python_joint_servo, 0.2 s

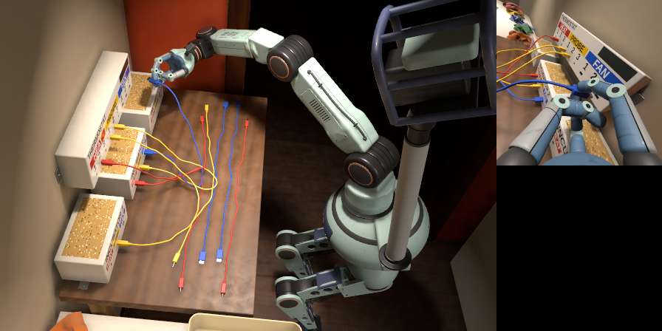R joints 39 42 64 91 96 -27, 613 -187 217, 56 83 -7, 83 -56 3, 16, tips 0 28 102, 10 -1 141, -10 -1 141. Torso joints 148. Base. Camera 345 938 1129, -2 -67 -74, -100 -5 7
arm.servo_j([0.686, 0.740, 1.117, 1.588, 1.672, -0.476])
arm.gripper.move(0.016)
arm.move_thumb(0.000, 0.028, 0.102)
arm.move_index(0.010, -0.001, 0.141)
arm.move_middle(-0.010, -0.001, 0.141)
torso.move(0.148)
base.move(0.000, 0.000, 0.000)

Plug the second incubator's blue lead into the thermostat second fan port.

arm.servo_j([0.659, 0.851, 1.001, 1.643, 1.713, -0.449])
arm.gripper.move(0.019)
arm.move_index(-0.011, -0.003, 0.127)
arm.move_middle(0.012, -0.002, 0.126)
